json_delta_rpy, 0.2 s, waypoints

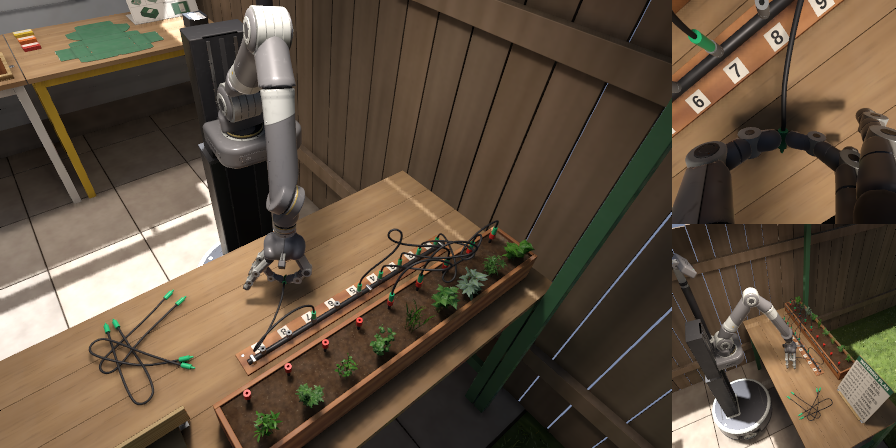R 549 -103 879, 13 -12 -98, -56 -83 3, 4, tips 0 -16 158, 30 101 174, 0 12 160, -30 98 175. Base. Camera 1258 -405 1873, -59 39 -70, 52 85 4

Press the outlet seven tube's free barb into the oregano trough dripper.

{"arm": {"position": {"x": 18.2, "y": 10.5, "z": 26.4}, "rotation": {"roll": -2.9, "pitch": -11.7, "yaw": 6.3}, "grip": 0.00, "thumb": {"thumb_x": 0.0, "thumb_y": 15.8, "thumb_z": -10.2}, "index": {"index_x": 0.0, "index_y": -2.3, "index_z": 0.5}, "middle": {"middle_x": 0.0, "middle_y": -25.9, "middle_z": -18.3}, "ring": {"ring_x": 0.0, "ring_y": -0.6, "ring_z": 0.3}}, "base": {"forward": 0.1, "left": 0.0, "turn_left": 0.0}}
